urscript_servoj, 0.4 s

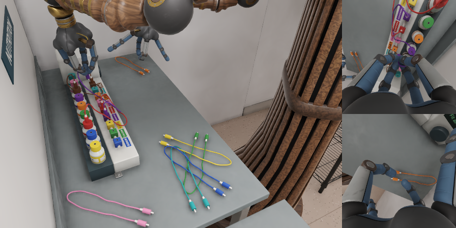R joints 41 11 -59 89 14 -78 79, 653 -111 971, 25 16 -96, 49 -87 -2, 26, tips 0 -23 162, 144 0 159, 0 23 163, -144 0 159. L joints 39 46 -70 72 50 -91 -49, 737 232 1076, -6 -12 -99, -27 96 -10, 0, tips 0 9 178, 12 0 179, -1 -9 178, -8 1 178. Torso joints 708. Base. Camera 219 988 1562, 19 -75 -63, -97 -24 1
servoj([0.7161, 0.1913, -1.0371, 1.5547, 0.2380, -1.3592, 1.3782]) # right
rq_move(221) # right
set_thumb([0.000, -0.023, 0.162]) # right
set_index([0.144, 0.000, 0.159]) # right
set_middle([0.000, 0.023, 0.163]) # right
set_ring([-0.144, 0.000, 0.159]) # right
servoj([0.6722, 0.7959, -1.2243, 1.2600, 0.8705, -1.5858, -0.8617]) # left
rq_move(255) # left
set_thumb([0.000, 0.009, 0.178]) # left
set_index([0.012, 0.000, 0.179]) # left
set_middle([-0.001, -0.009, 0.178]) # left
set_ring([-0.008, 0.001, 0.178]) # left
set_torso([0.708])
set_base([0.000, 0.000, 0.0000])

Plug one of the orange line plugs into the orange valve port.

servoj([0.4973, 0.3038, -0.9463, 1.3903, 0.1928, -1.4661, 2.1238]) # right
set_index([0.146, 0.000, 0.157]) # right
set_middle([0.000, 0.023, 0.162]) # right
set_ring([-0.147, 0.000, 0.157]) # right
servoj([0.5939, 0.8624, -1.2506, 1.0859, 0.8378, -1.5100, -1.0036]) # left
set_thumb([0.000, -0.008, 0.166]) # left
set_index([-0.017, 0.000, 0.159]) # left
set_middle([0.000, 0.019, 0.159]) # left
set_ring([0.020, 0.000, 0.158]) # left
